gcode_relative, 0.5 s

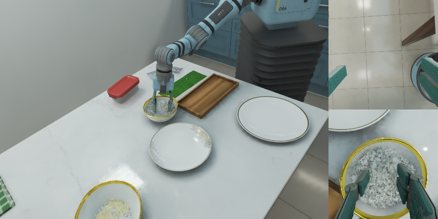R 407 -619 819, 12 -17 -98, -3 -99 17, 50. L 543 220 851, 22 -21 -95, -74 -67 -2, 120. Camera 1148 -535 1445, -75 -8 -65, 0 99 -12

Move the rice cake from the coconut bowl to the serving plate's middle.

T1 G91 G1 X2.4 Y1.4 Z-8.5 A1.1 B-1.2 C-8.5 S50.1
